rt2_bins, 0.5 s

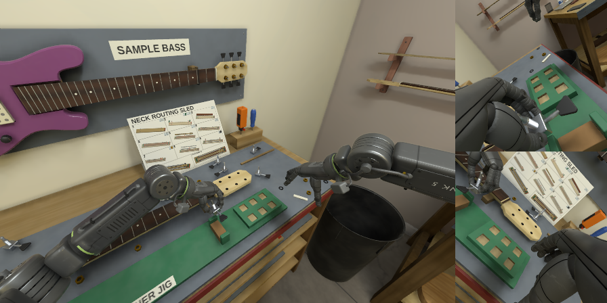R 482 -242 184, 0 0 -100, 83 56 0, 81, tips 13 -10 103, 18 89 104, 3 90 105, -11 90 102, -24 88 86. L 512 6 103, -6 -24 -97, -56 81 -17, 20, tips 12 -22 104, 21 -54 106, 5 -55 105, -8 -34 48, -18 -34 43. Base. Head -4 34. Camera 142 -7 565, 82 -6 -56, -7 -100 0

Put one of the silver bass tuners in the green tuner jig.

0 128 127 128 128 128 128 0 128 128 128 128 128 128 128 128 128 128 128 128 128 128 128 128 52 113 118 128 119 239 129 128 128 127 129 128 128 128 128 128 128 128 128 127 127 128 128 128 128 128
